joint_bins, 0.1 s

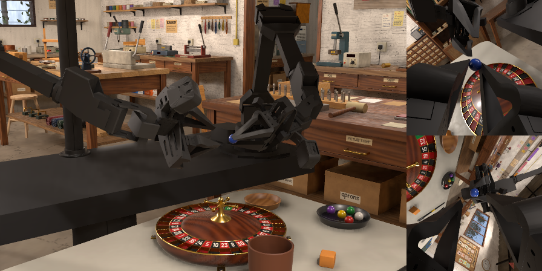R joints 42 34 80 91 45 -61, 426 55 1000, 2 96 -27, -68 21 70, 38. L joints 24 22 106 94 64 8, 431 109 985, 0 -98 -22, -71 16 -69, 16. Camera 1155 -452 1198, -81 54 -22, 56 83 0

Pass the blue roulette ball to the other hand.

128 133 124 136 133 120 147 128 129 128 131 129 126 24
